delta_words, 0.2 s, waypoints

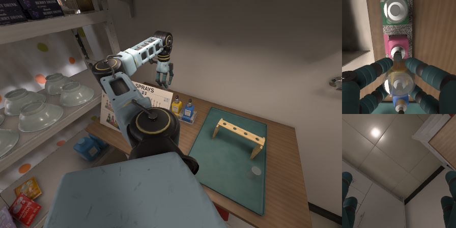R 514 251 -163, 0 100 0, -22 0 98, 112, tips 19 -66 131, 19 66 131, -19 66 131, -19 -66 131. L -34 395 641, 1 100 0, 48 0 88, 14, tips 19 15 130, 19 -15 131, -19 -17 131, -19 17 130. Base. Head 77 45. Camera 605, 0 70 71, 100 0 0

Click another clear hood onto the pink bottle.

R right 0t500500500i500500500m500500500r500500500 L left 2 down 8 tipaway 0 close 13t499491497i500515494m500516494r500486495 B500500500
